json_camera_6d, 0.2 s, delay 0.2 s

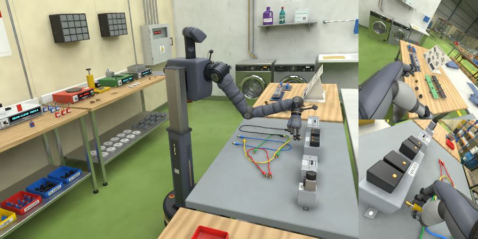R 714 111 1720, 11 94 31, -47 32 -82, 9, tips 14 34 124, 23 58 125, 5 59 125, -10 43 56, -22 42 51. L 394 -405 2266, 87 46 -17, -36 35 -87, 96, tips 15 12 123, 21 -106 124, 4 -106 125, -13 -107 122, -28 -104 102. Base. Camera 778, -8 -94 -33
{"right": {"position": [0.714, 0.111, 1.720], "rotation": [0.878, 0.055, -0.476, -0.467, 0.325, -0.822], "gripper": 0.009, "thumb": [0.014, 0.034, 0.124], "index": [0.023, 0.058, 0.125], "middle": [0.005, 0.059, 0.125], "ring": [-0.010, 0.043, 0.056], "little": [-0.022, 0.042, 0.051]}, "left": {"position": [0.394, -0.405, 2.266], "rotation": [0.338, -0.815, -0.471, -0.356, 0.352, -0.865], "gripper": 0.096, "thumb": [0.015, 0.012, 0.123], "index": [0.021, -0.106, 0.124], "middle": [0.004, -0.106, 0.125], "ring": [-0.013, -0.107, 0.122], "little": [-0.028, -0.104, 0.102]}, "base": [0.000, 0.000, 0.000]}

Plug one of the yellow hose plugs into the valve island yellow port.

{"right": {"position": [0.726, 0.112, 1.714], "rotation": [0.880, 0.052, -0.471, -0.461, 0.330, -0.824], "gripper": 0.000, "thumb": [0.018, 0.062, 0.112], "index": [0.021, 0.044, 0.119], "middle": [0.005, 0.046, 0.119], "ring": [-0.010, 0.043, 0.056], "little": [-0.021, 0.042, 0.051]}, "left": {"position": [0.394, -0.405, 2.266], "rotation": [0.337, -0.815, -0.472, -0.356, 0.353, -0.865], "gripper": 0.096, "thumb": [0.015, 0.012, 0.123], "index": [0.021, -0.106, 0.124], "middle": [0.004, -0.106, 0.125], "ring": [-0.013, -0.107, 0.122], "little": [-0.028, -0.104, 0.102]}, "base": [0.000, 0.000, 0.000]}
